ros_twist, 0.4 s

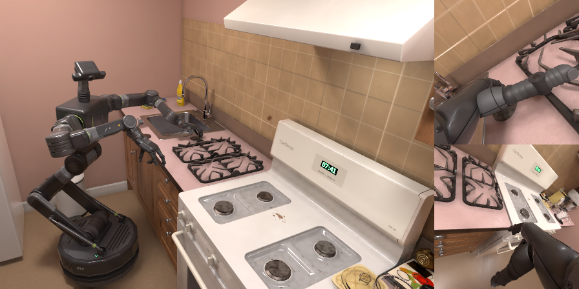R 490 -270 1021, 0 1 -100, 100 -8 0, 96, tips 15 -10 123, 22 113 121, 4 115 124, -10 42 111, -28 92 108. L 603 293 913, 28 2 -96, -79 -56 -24, 80, tips 122 -2 32, 21 -95 125, 6 -100 126, -13 -95 122, -28 -88 109. Base. Camera 943 -1579 1756, -9 90 -42, 99 12 5

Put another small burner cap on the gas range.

right_twist: {linear: {x: 0.000, y: 0.000, z: 0.000}, angular: {x: 0.00, y: 0.00, z: 0.00}}
right_gripper: {position: 0.096}
right_thumb: {thumb_x: 0.000, thumb_y: 0.000, thumb_z: 0.000}
right_index: {index_x: 0.000, index_y: 0.000, index_z: 0.000}
right_middle: {middle_x: 0.000, middle_y: 0.000, middle_z: 0.000}
right_ring: {ring_x: 0.000, ring_y: 0.000, ring_z: 0.000}
right_little: {little_x: 0.000, little_y: 0.000, little_z: 0.000}
left_twist: {linear: {x: -0.089, y: -0.062, z: 0.006}, angular: {x: -0.04, y: 0.05, z: 0.00}}
left_gripper: {position: 0.078}
left_thumb: {thumb_x: 0.000, thumb_y: 0.000, thumb_z: 0.000}
left_index: {index_x: 0.000, index_y: 0.000, index_z: 0.000}
left_middle: {middle_x: -0.011, middle_y: 0.007, middle_z: -0.004}
left_ring: {ring_x: 0.000, ring_y: 0.000, ring_z: 0.000}
left_little: {little_x: 0.000, little_y: 0.000, little_z: 0.000}
cmd_vel: {linear: {x: 0.000, y: 0.000}, angular: {z: 0.000}}
